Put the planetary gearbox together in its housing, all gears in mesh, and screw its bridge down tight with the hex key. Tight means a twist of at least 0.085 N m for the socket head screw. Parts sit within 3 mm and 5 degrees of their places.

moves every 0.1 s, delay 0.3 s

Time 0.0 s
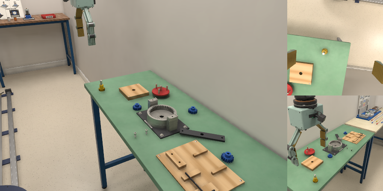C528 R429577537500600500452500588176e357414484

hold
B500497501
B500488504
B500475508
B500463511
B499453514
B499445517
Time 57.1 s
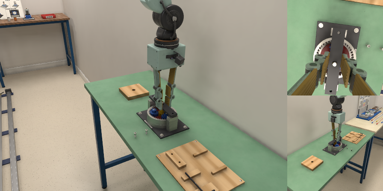C528 R521619456500600500412500452029e442451427

hold
R500502500501499501500
R500501500
R500501500501501501500
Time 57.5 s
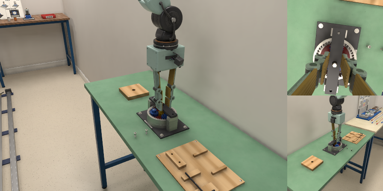C528 R521619456501600499412500452029e442451428

R500501500501503501500
R499502500
R500502500500499500500
hold
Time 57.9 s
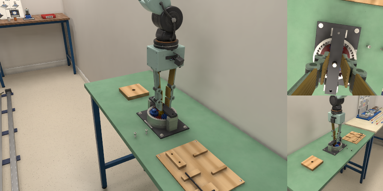C528 R521619456501600499412500452029e442451428

hold
hold
hold
R500500500501500500515
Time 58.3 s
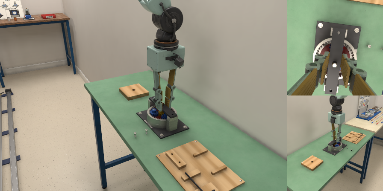C528 R521620456500600500412500452029e442451428

R500500500501500500511
hold
hold
hold
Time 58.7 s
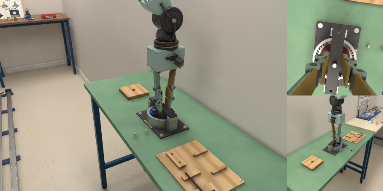C528 R521620456501600499412500452029e442451428

hold
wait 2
R499491500500500500503
R498481498500498500492
R490475489500495500500
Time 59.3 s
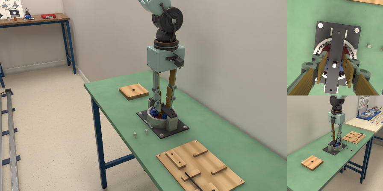C528 R521620456500600500412500452040e442451428

R482479479500492500484
R475493470500490501500
R472508467500490501494
R473522469500490501500
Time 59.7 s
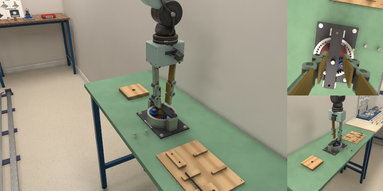C528 R519614454501600500414501449033e439447426

R475525472499491501500
R483524480499493501500
R490520489499495501500
R496510495
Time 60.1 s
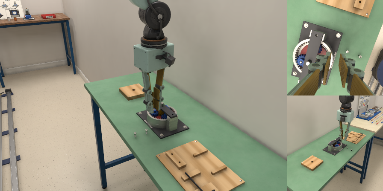C528 R508615441501600501422502437022e434441418

hold
hold
hold
R500508500
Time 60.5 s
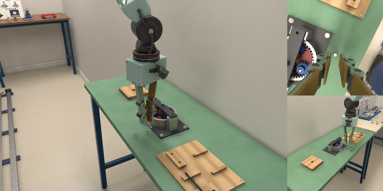C528 R503624435501600501427501431022e437442417

R500516500
R500522501
R499521500
R499517500
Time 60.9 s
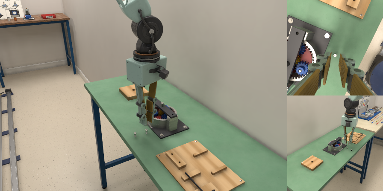C528 R503624435500600500427500431022e438443417

R500513500
R500506500
hold
R500500500
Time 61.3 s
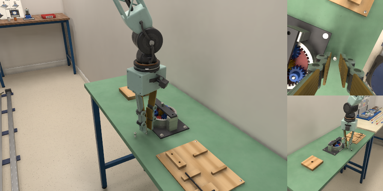C528 R503633435500600500427500432022e443448418

R500500500500500500478
hold
hold
hold
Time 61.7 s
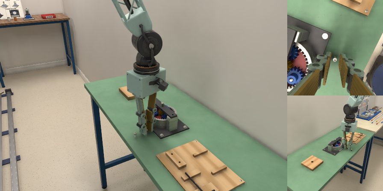C528 R503635435500600500427500432022e443449419

hold
hold
hold
hold
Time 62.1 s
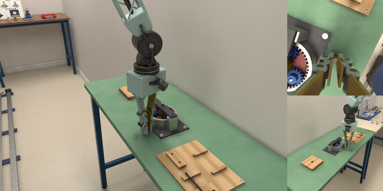C528 R503635435500600500427500432008e443449419

R501491501500498500500
R504481501500494500500
R512469503500484500500
R522464505500475501500
R533464507499469501500
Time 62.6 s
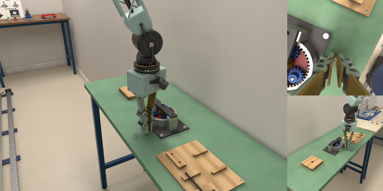C528 R504632435500600500429500430008e443449419

R540468509500468501500
R542478510500468500500
R539487509500470499500
R528498507500478498500
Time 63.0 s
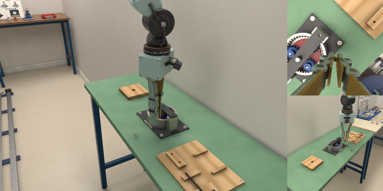C528 R514617438500600500460500408008e439444417

R516506504501486498500
R507507501501493498500
R502503500
hold
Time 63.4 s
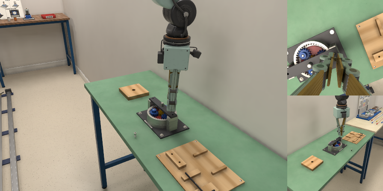C528 R528613441499600499496499400008e443449418

hold
hold
R500502500
R500504499
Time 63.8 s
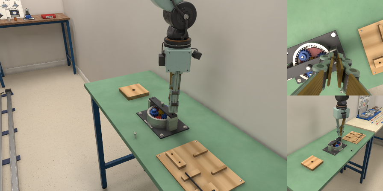C528 R529614441500600500500500400008e444450418

R500505499
R500505500
R500505500499500500500
R500505500
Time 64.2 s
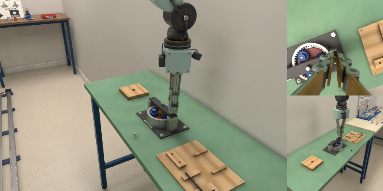C528 R529615441500600500500500400008e445450418

R500504500
R500504500
hold
R500498500
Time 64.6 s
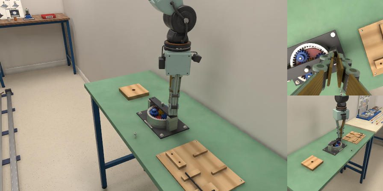C528 R529617441500600499500499400008e446452419

hold
hold
hold
hold
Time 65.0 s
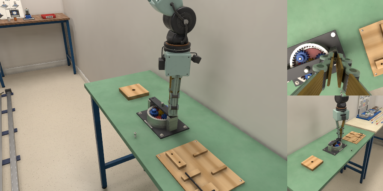C528 R529618441500600499500499400008e446452419

hold
R500499500
R500497500
hold
